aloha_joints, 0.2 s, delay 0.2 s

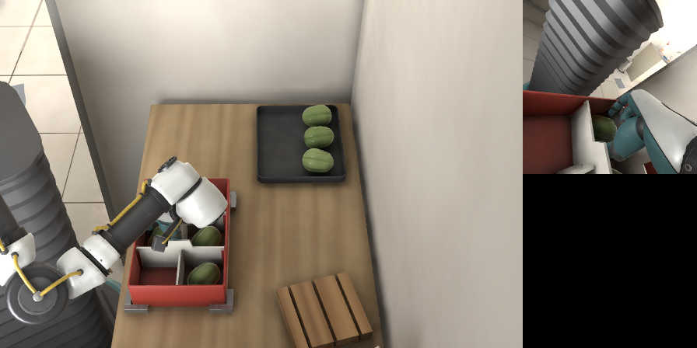R joints -2 47 112 92 -102 -89, 292 -291 59, 0 12 -99, -40 91 11, 34, tips 14 13 124, 16 79 125, 6 45 63, -11 43 56, -22 42 51. Torso joints 426. Base. Camera 62 -1088 1140, 34 57 -74, 86 -52 0
[-0.041, 0.813, 1.953, 1.608, -1.776, -1.545, 0.35, 0.014, 0.013, 0.124, 0.016, 0.079, 0.125, 0.006, 0.045, 0.063, -0.011, 0.043, 0.056, -0.022, 0.042, 0.051, 0.426, 0.000, 0.000, 0.000]

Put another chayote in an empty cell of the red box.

[-0.001, 1.041, 2.037, 1.830, -1.656, -1.394, 0.38, 0.015, 0.010, 0.124, 0.016, 0.083, 0.125, 0.006, 0.042, 0.071, -0.011, 0.041, 0.063, -0.021, 0.040, 0.057, 0.426, 0.000, 0.000, 0.000]
